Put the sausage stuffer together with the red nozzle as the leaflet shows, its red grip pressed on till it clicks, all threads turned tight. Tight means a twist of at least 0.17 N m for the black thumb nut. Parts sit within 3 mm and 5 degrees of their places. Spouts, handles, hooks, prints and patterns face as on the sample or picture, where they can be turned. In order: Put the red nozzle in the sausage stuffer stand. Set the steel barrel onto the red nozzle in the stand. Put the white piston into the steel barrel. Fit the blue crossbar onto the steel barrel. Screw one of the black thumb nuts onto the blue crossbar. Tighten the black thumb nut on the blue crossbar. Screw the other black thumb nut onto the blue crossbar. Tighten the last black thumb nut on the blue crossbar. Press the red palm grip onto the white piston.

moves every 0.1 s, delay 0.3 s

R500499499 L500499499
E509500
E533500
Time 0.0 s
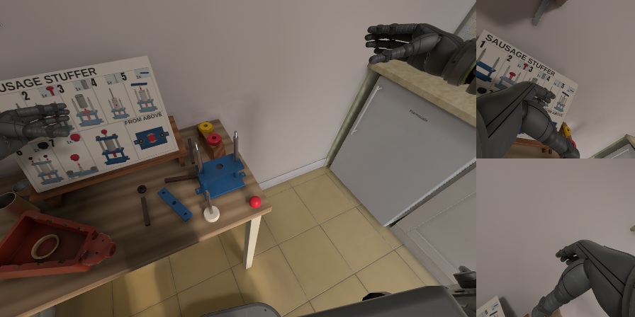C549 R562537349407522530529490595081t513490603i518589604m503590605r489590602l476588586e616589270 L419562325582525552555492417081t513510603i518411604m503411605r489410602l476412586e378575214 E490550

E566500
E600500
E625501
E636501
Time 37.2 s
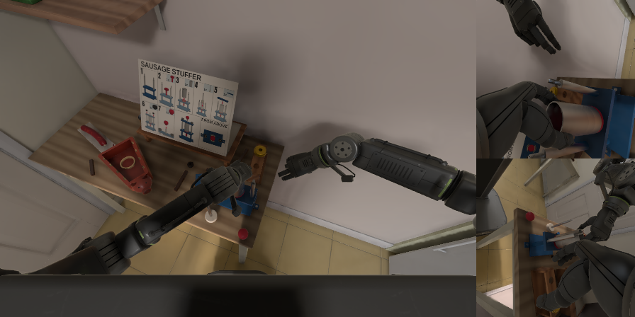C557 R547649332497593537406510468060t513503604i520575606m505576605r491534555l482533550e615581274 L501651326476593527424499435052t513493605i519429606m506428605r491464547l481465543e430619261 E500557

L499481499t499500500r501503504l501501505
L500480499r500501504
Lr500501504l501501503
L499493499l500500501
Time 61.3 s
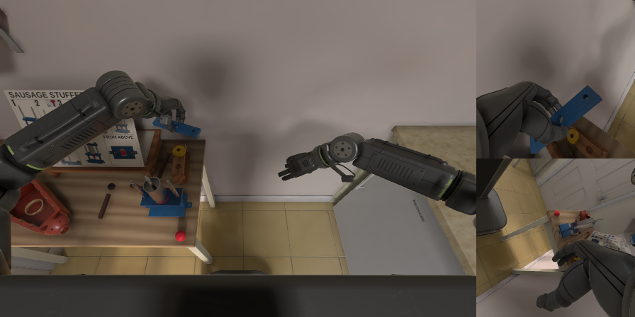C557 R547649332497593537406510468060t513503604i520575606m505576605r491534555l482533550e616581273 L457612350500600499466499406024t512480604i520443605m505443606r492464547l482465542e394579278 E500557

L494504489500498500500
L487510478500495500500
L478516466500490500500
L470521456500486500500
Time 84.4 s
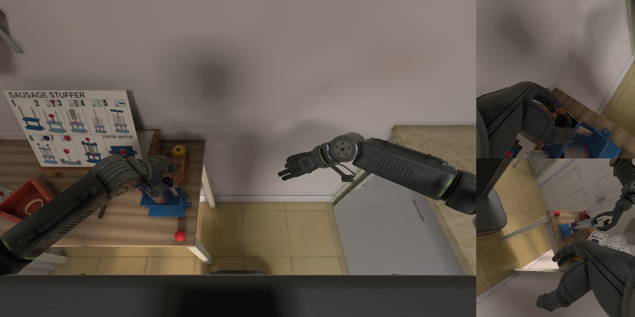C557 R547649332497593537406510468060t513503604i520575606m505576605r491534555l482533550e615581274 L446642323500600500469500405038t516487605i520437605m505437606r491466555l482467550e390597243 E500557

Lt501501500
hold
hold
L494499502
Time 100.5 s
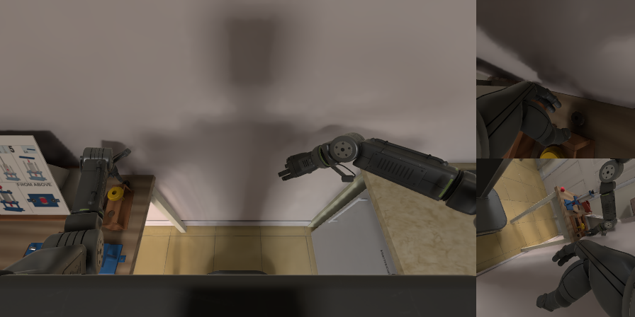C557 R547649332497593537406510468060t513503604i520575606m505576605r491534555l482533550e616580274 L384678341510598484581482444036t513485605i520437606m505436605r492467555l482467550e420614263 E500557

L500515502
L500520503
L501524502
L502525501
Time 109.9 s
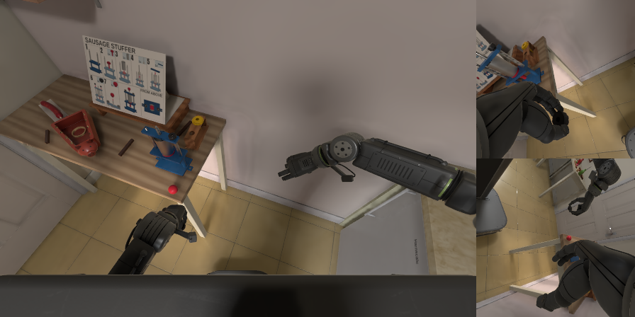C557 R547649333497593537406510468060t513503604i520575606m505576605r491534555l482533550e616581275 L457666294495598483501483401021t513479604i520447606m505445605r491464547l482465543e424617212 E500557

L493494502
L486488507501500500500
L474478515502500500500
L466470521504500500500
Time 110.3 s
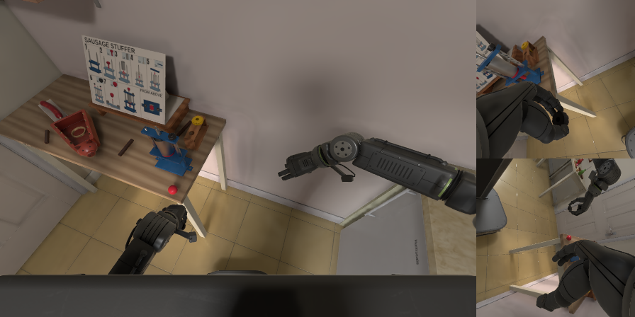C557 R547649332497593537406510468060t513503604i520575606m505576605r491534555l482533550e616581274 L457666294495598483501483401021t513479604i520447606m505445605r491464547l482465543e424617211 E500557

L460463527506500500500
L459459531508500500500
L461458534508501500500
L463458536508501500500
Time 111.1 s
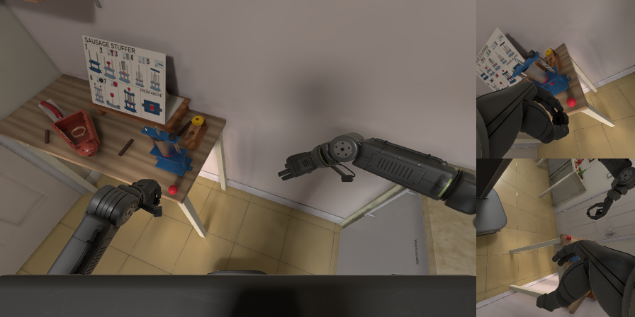C557 R547649332497593537406510468060t513503604i520575606m505576605r491534555l482533550e616581274 L437647309495600493501493400021t513479604i520447606m505445605r491464547l482465543e410613220 E500557

L473470553500500500500e462456558
L477478557499500500500e475461559
L481488561497499500500e490470562
L485496564494499500500e502477564
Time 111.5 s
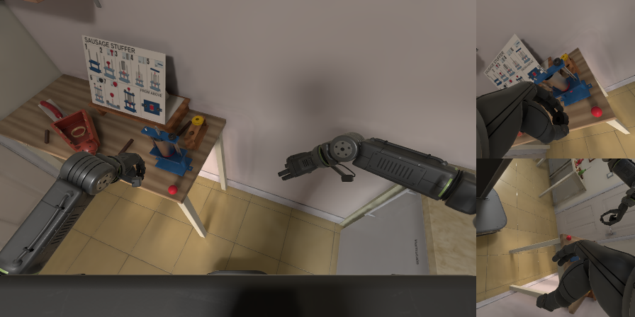C557 R547649332497593537406510468060t513503604i520575606m505576605r491534555l482533550e616581274 L427634323494600496500496400021t513479604i520447606m505445605r491464547l482465543e395603235 E500557

L489504566493499499500e515486565
L492509567493500499500
L496514565494500500500
L499516560496501500500
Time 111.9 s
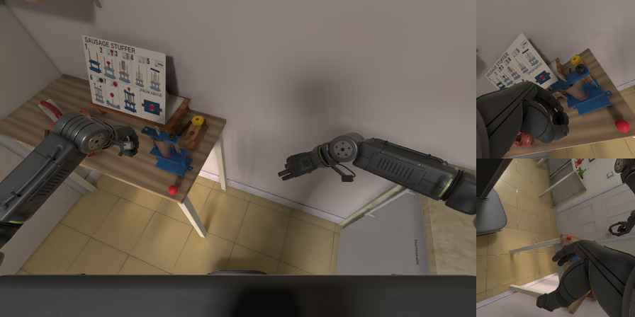C557 R547649332497593537406510468060t513503604i520575606m505576605r491534555l482533550e616580274 L420629343494600493501493400021t513479604i520447606m505445605r491464547l482465543e390592255 E500557

L502515548
L503512534499501501500
L503508519
hold
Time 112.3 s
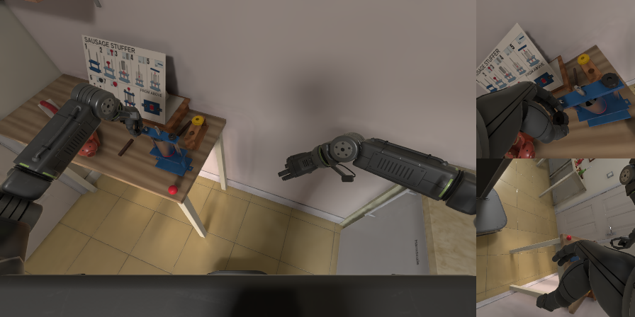C557 R547649332497593537406510468060t513503604i520575606m505576605r491534555l482533550e616580273 L417633364496599484502484401021t513479604i520447606m505445605r491464547l482465543e399591275 E500557

hold
hold
hold
hold
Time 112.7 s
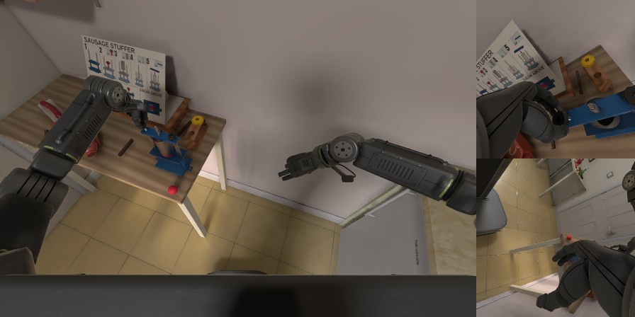C557 R547649332497593537406510468060t513503604i520575606m505576605r491534555l482533550e616580273 L417636373495598483501483401021t513479604i520447606m505445605r491464547l482465543e406590283 E500557

hold
hold
L501499499
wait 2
L501500499t502486497m500503499
L502500500500500501500
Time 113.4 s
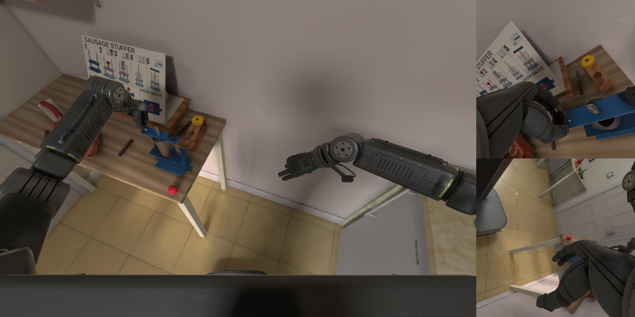C557 R547649332497593537406510468060t513503604i520575606m505576605r491534555l482533550e616580273 L417636373495598483501483401021t513479604i520447606m505445605r491464547l482465543e406590283 E500557

L502502500
L501504500
L500506499501500501500
L500506499
L500507498
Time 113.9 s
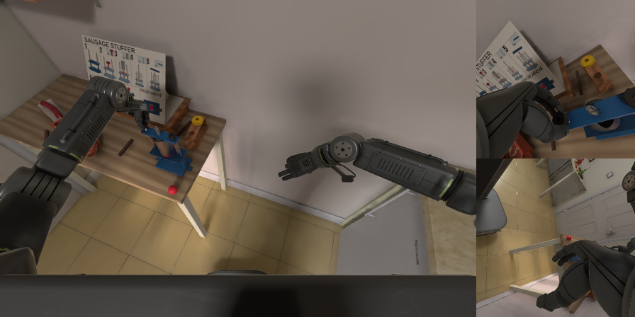C557 R547649332497593537406510468060t513503604i520575606m505576605r491534555l482533550e616580273 L418637374494598483501483401021t513480605i520447605m505445605r491464547l482465543e407590284 E500557

L500507498
L500506498
hold
hold
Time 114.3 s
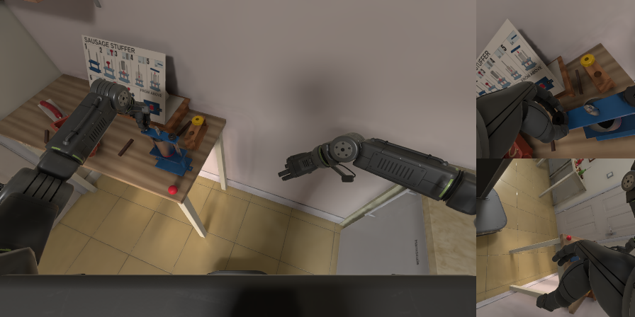C557 R547649332497593537406510468060t513503604i520575606m505576605r491534555l482533550e616580273 L418639374493598484501484401021t513479605i520447605m505444605r491464547l482465543e407591284 E500557

hold
Lt502489498i499507498
L501499498500499500500t501496500i500503500m500501500
L500499498503496499500t500501500i500499500m500499500
L499500498506493498500t500501500m500499500
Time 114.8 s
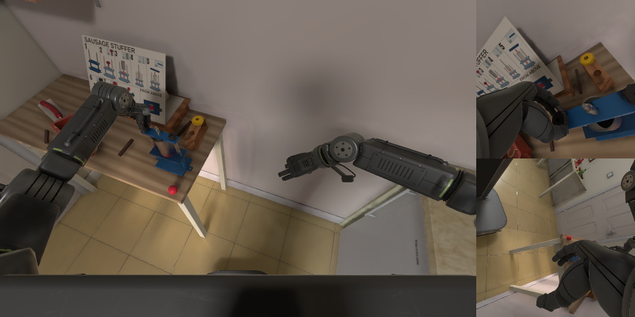C557 R547649332497593537406510468060t513503604i520575606m505576605r491534555l482533550e616580273 L418641374493598484501484401021t512480605i520447605m505444605r491464547l482465543e408592283 E500557

L499500498508490497500t500502500i500498500m500498500
L498500498509489497500t501502500i500498500m500497500
L498500498510488497500t501505500i500493500m500494500r500500501l500500501
L496499499509489497500i499491500r500501504l501502502
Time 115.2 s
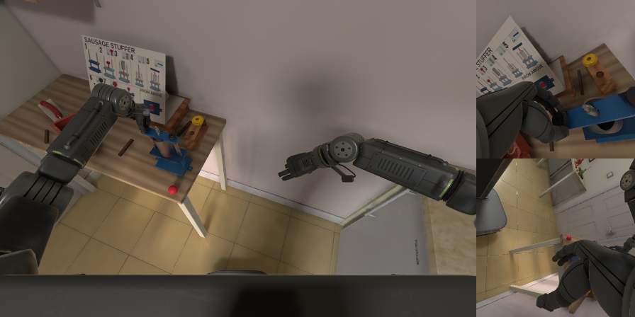C557 R547649332497593537406510468060t513503604i520575606m505576605r491534555l482533550e616580273 L418641374495599487506488401024t512481605i521446606m505443605r491464547l482465543e407592282 E500557

L489499505507492498500t500502500r500501503l500501504
L482500513r500501505l500501503
L484500523r500501504
L493500528t500497499r500501504l500500501
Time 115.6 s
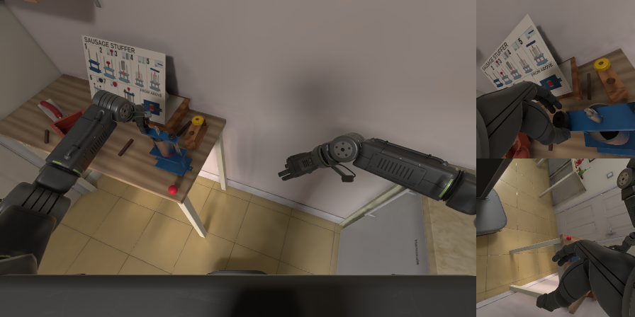C557 R547649332497593537406510468060t513503604i520575606m505576605r491534555l482533550e616580274 L417641374500600497518497402035t512486605i520438606m505437605r491465550l482467544e406595278 E500557

L508500525r500500502l501500501
L521499516t504492499l501500501
L526499498t506494500r500500501l500500501
L523499481t506498500l500500501
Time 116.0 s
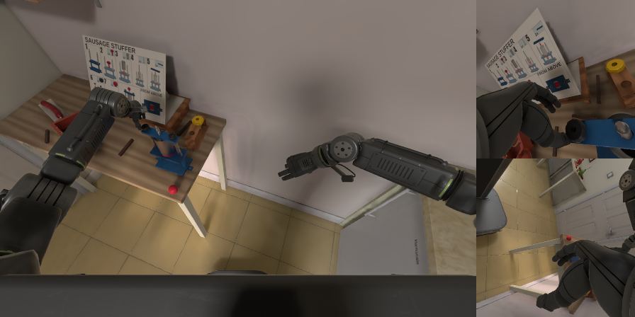C557 R547649332497593537406510468060t513503604i520575606m505576605r491534555l482533550e616580274 L412641382500600499520499402040t508489604i520436606m505437605r491466554l482467547e409594283 E500557

L509499471t505502501l500500501
L493499471t503505501l500500501
L480500483t500507501l500500501
L474500499t497507501
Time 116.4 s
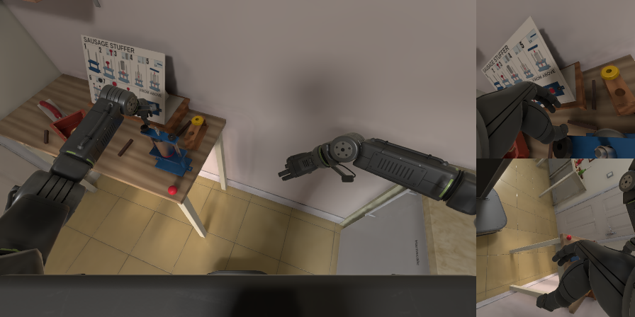C557 R547649332497593537406510468060t513503604i520575606m505576605r491534555l482533550e616580273 L419641381500600500520500402029t514478603i520436606m505437605r491466556l482467548e411594283 E500557

L478501516t493504501l501500501
L489501527t492498500
L506501526t493491500
L520500517t499487499
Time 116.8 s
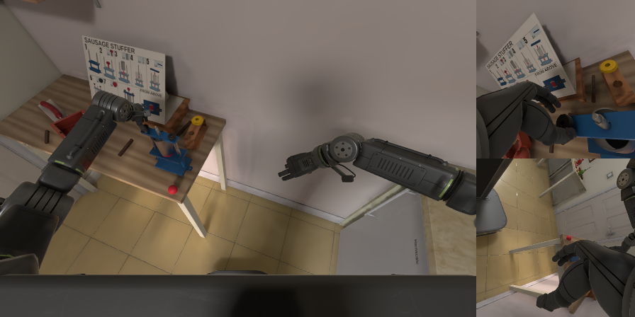C557 R547649332497593537406510468060t513503604i520575606m505576605r491534555l482533550e616580274 L414641377500600500521500402043t519492605i520436606m505437605r491466556l482467549e407596280 E500557

L526499499t505488500e505502501
L523499482t509493500
L510499471t509499501
L494500470t506505501
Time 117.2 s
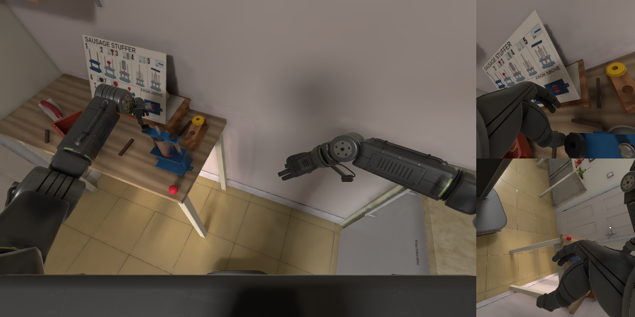C557 R547649332497593537406510468060t513503604i520575606m505576605r491534555l482533550e616581273 L416641384500600499520499402035t504484604i520436606m505437605r491466556l482467550e413593286 E500557

L479500483t502508501
L472501499t497509501
L476501517t493507501
L487501529t492499500
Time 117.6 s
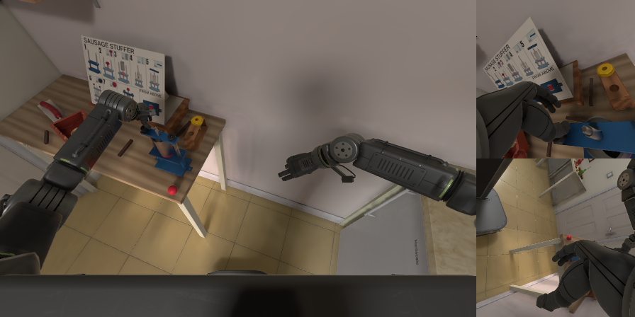C557 R547649332497593537406510468060t513503604i520575606m505576605r491534555l482533550e615580273 L418641377500600500520500402028t520477604i520436606m505437605r491466556l482467550e407595280 E500557

L505501528t492491499
L522500518t498486499
L528499500t503481500
L525498485t511480500
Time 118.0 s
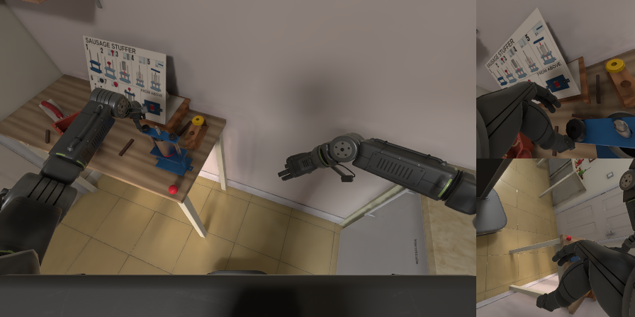C557 R547649333497593537406510468060t513503604i520575606m505576605r491534555l482533550e616581275 L412642382500600499520499402050t510499604i520436606m505437605r491466556l482467550e409593284 E500557

L513499477t519479501
L501498474t525482502
L488499476t527490502
L483500479t527497502
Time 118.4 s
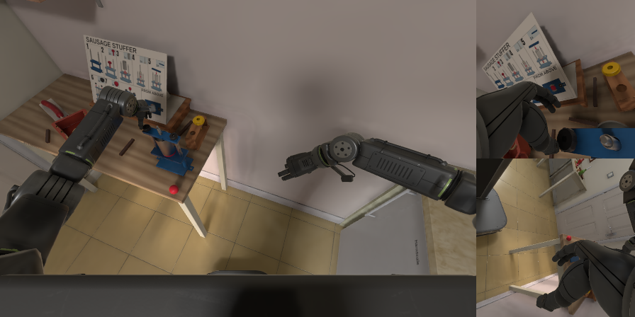C557 R548649332497593537406510468060t513503604i520575606m505576605r491534555l482533550e617581274 L418642381500600499520499402038t492487601i520436606m505437605r491466556l482467550e412594285 E500557

L498500478t522505502
L519500478t520511502
L535499492t516517503
L536499511t512514501
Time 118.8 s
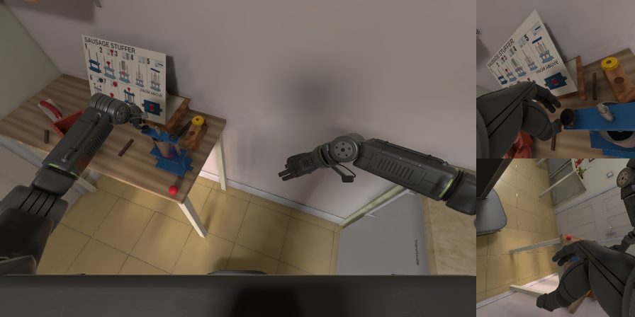C557 R548649332497593537406510468060t513503604i520575606m505576605r491534555l482533550e617580273 L413642373500600500520500402017t512466601i520436606m505437605r491466556l482467550e405595276 E500557

L514499523t492508501i500505499
L489499522t486504501m501504499
L476499505e493491504
L477499488t493500501
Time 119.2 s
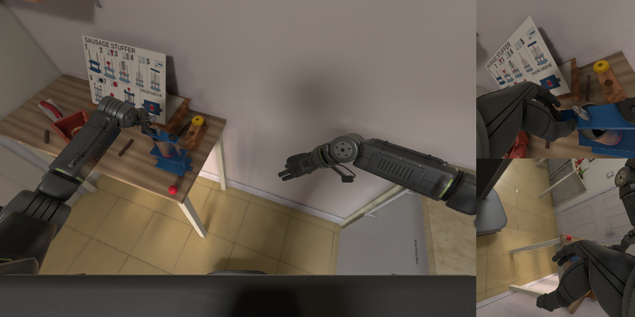C557 R547649332497593537406510468060t513503604i520575606m505576605r491534555l482533550e616581274 L421642373500600500521500402035t528483603i520435606m505435606r491466556l482467550e406597276 E500557

L485499482
Lt491500500
Lt494500499
Lt498500499
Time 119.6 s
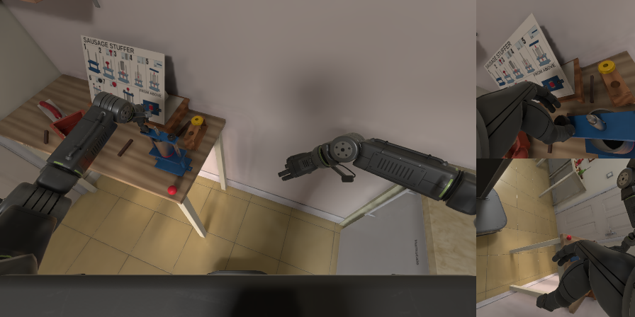C557 R547649332497593537406510468060t513503604i520575606m505576605r491534555l482533550e615580273 L415641374500600499521499402035t520485605i520437605m505437605r491466556l482467550e405595278 E500557

Lt500501500
hold
hold
hold
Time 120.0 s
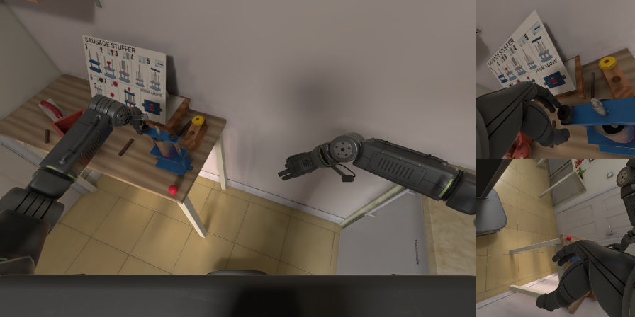C557 R547649332497593537406510468060t513503604i520575606m505576605r491534555l482533550e616580274 L414642373500600500521500402035t512485604i520437605m505437605r491466556l482467550e404595276 E500557

L499498498
hold
hold
L500499499
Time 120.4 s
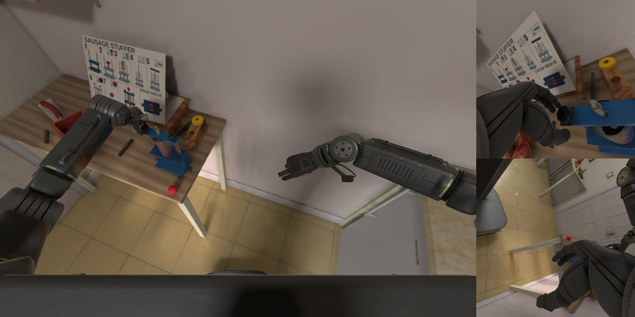C557 R547649332497593537406510468060t513503604i520575606m505576605r491534555l482533550e616580274 L414641373500600500520500402036t512486604i520437605m505437605r491466556l482467550e403595276 E500557

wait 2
L493499498
L489499497
L501500490501500500500
L520500486
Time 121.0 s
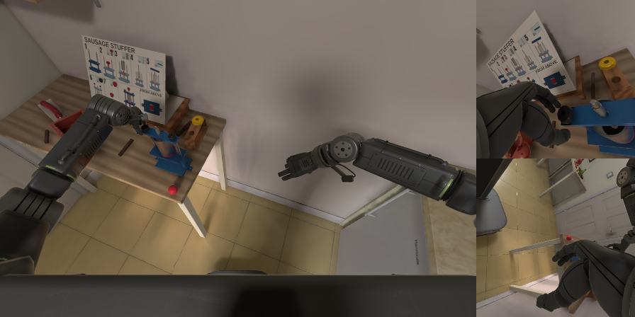C557 R547649332497593537406510468060t513503604i520575606m505576605r491534555l482533550e616580274 L414641373500600500520500402036t512486604i520437605m505437605r491466556l482467550e403595275 E500557

L534499496
L534499512
L516499522
L493499522i501504500
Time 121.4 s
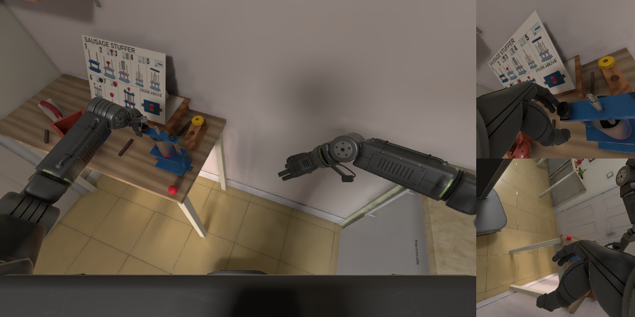C557 R547649332497593537406510468060t513503604i520575606m505576605r491534555l482533550e616580273 L415641370500600500521500402038t512486604i519433605m505437605r491466556l482467550e402595273 E500557

L472498504i500501500
L467499485
L485499474t497497500
L509499475t494497500
